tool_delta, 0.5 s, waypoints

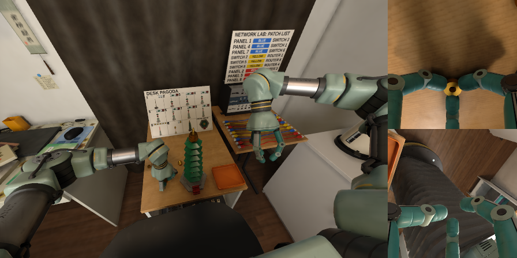R 236 351 264, 13 80 -58, 17 -60 -79, 22, tips 0 -16 133, 18 10 147, -18 11 146. L -139 613 310, 0 100 0, 88 0 48, 17, tips 0 17 132, 14 -8 132, -14 -8 132. Base. Camera 612, 0 66 75, 100 0 0

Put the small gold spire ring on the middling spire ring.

R500500500500500500499t500500500i500500501m500499500 L500500486500500500486t500498499i496502498m504503498 B500500500
